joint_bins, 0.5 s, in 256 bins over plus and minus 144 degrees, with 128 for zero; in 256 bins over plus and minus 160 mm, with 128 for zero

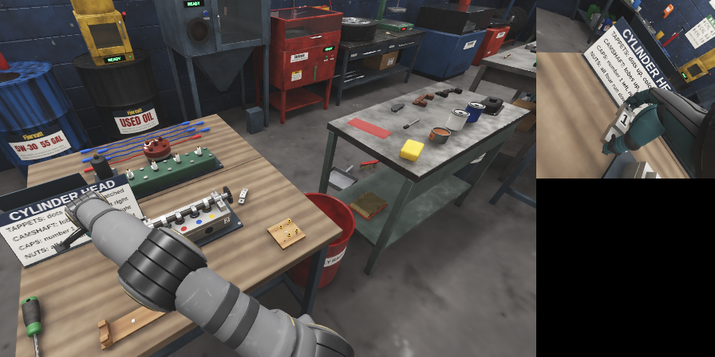R joints -39 50 -22 66 14 31 6, 623 264 107, 0 0 -100, 97 24 0, 70, tips 13 0 105, 20 82 105, 5 82 105. Torso joints 535. Base. Camera 11 114 696, 64 -41 -65, -54 -84 0

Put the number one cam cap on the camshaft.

127 118 122 142 125 126 131 173 128 128 128 128 128 128 128 128 128 128 128 128 128
